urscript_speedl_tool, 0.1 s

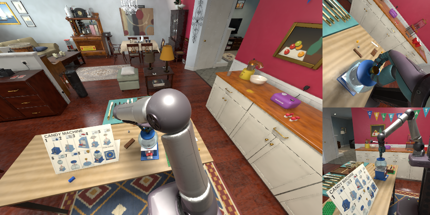R -93 570 431, 0 100 -1, 93 0 37, 23, tips 15 28 124, 24 66 125, 6 66 124, -10 43 56, -22 42 51. Base. Camera 853, 0 66 75, 100 0 0

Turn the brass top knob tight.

speedl(in_tool([0.000, 0.000, 0.000, 0.06, 0.02, -2.13]), a=5)
rq_move(183)
set_thumb([0.008, -0.020, 0.001])
set_index([0.001, 0.013, 0.001])
set_middle([0.001, 0.013, 0.000])
set_ring([0.000, 0.000, 0.000])
set_little([0.000, 0.000, 0.000])
set_base([0.000, 0.000, 0.00])
